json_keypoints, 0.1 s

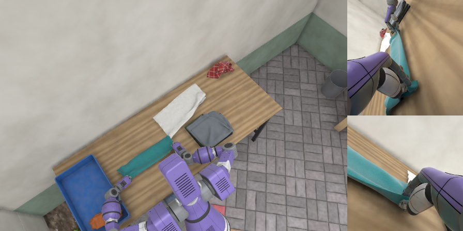R 487 -172 28, 37 0 -93, 93 -3 37, 0, tips 16 43 123, 20 60 126, 4 56 125, -13 50 122. L 488 257 34, 35 -8 -93, -8 99 -12, 0, tips 11 -49 120, 22 -53 125, 4 -60 126, -12 -51 122. Base. Camera -85 141 1983, 37 -22 -90, -59 -81 -5
{"right": {"points": [442.8, -171.8, 139.9, 477.9, -171.3, 24.7, 496.6, -171.9, 32.2], "thumb": [16.5, 42.7, 122.7], "index": [20.3, 59.9, 126.4], "middle": [3.9, 55.9, 125.1], "ring": [-12.8, 50.3, 121.9]}, "left": {"points": [446.8, 267.0, 146.4, 487.6, 267.1, 33.1, 489.1, 247.3, 35.4], "thumb": [10.7, -48.8, 120.4], "index": [22.3, -53.2, 124.6], "middle": [4.1, -59.8, 126.5], "ring": [-12.4, -50.5, 122.0]}, "base": [0.0, 0.0, 0.000]}

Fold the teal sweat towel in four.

{"right": {"points": [441.8, -171.7, 139.9, 477.0, -171.3, 24.7, 495.5, -171.9, 32.1], "thumb": [15.8, 43.2, 121.7], "index": [20.5, 52.9, 123.9], "middle": [4.0, 55.9, 124.1], "ring": [-12.7, 57.4, 121.9]}, "left": {"points": [446.8, 267.0, 145.7, 487.5, 267.1, 32.4, 489.1, 247.3, 34.7], "thumb": [15.2, -43.3, 121.9], "index": [20.4, -53.7, 124.1], "middle": [4.0, -55.8, 124.5], "ring": [-12.4, -57.6, 122.0]}, "base": [0.0, -0.1, 0.000]}
